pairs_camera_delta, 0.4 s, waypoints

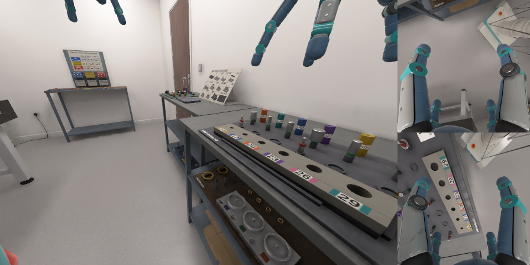R 157 -107 184, 0 92 40, -82 -23 53, 126, tips 0 -73 123, 72 0 123, 0 72 123, -72 0 123. L -225 -245 260, 0 92 40, 82 23 -53, 126, tips 0 73 123, 73 0 123, 0 -73 123, -73 0 123. Base. Head 35 24. Camera 1071, 0 -92 -40

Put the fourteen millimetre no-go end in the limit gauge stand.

R: position x=+2 y=+1 z=+1 rotation rx=+0.0 ry=+0.0 rz=+0.1 | L: position x=+2 y=+0 z=+1 rotation rx=+0.0 ry=-0.1 rz=+0.1 | base forward=-3 left=+4 turn_left=-5.9
